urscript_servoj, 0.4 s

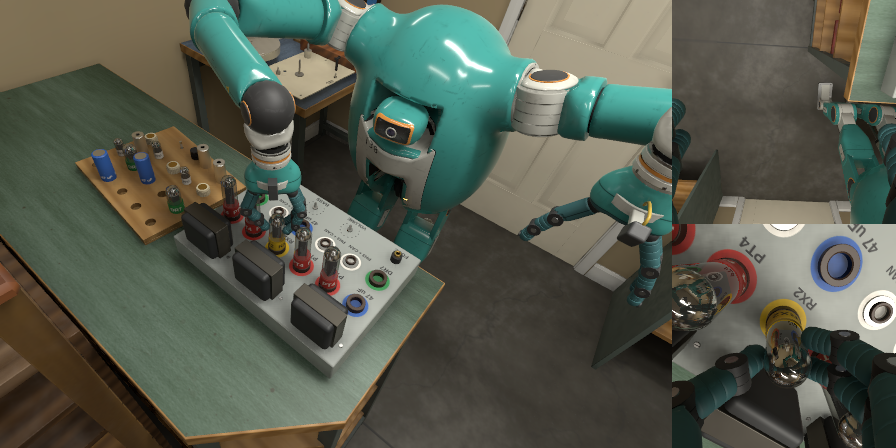R joints 109 42 -84 90 104 -82 -66, 479 -37 128, -2 3 -100, -70 71 4, 22, tips 0 -20 145, 12 20 147, -12 19 147. L joints 100 107 -64 114 -64 104 -56, 342 401 273, 0 0 -100, 0 -100 0, 126, tips 0 75 145, 12 -74 147, -12 -74 147. Torso joints 467. Base. Camera 824 298 650, -59 -35 -73, -61 79 11
servoj([1.9021, 0.7408, -1.4621, 1.5673, 1.8202, -1.4367, -1.1485]) # right
rq_move(210) # right
set_thumb([0.000, -0.020, 0.145]) # right
set_index([0.012, 0.020, 0.147]) # right
set_middle([-0.012, 0.019, 0.147]) # right
servoj([1.7533, 1.8740, -1.1169, 1.9848, -1.1244, 1.8086, -0.9765]) # left
rq_move(0) # left
set_thumb([0.000, 0.075, 0.145]) # left
set_index([0.012, -0.074, 0.147]) # left
set_middle([-0.012, -0.074, 0.147]) # left
set_torso([0.467])
set_base([0.000, 0.000, 0.0000])

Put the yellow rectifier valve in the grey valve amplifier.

servoj([1.9312, 0.7527, -1.4378, 1.5589, 1.8474, -1.4773, -1.1505]) # right
rq_move(160) # right
set_thumb([0.000, -0.033, 0.145]) # right
set_index([0.012, 0.033, 0.146]) # right
set_middle([-0.012, 0.032, 0.146]) # right
servoj([1.7525, 1.8737, -1.1175, 1.9850, -1.1245, 1.8080, -0.9767]) # left
set_base([0.000, 0.000, 0.0001])
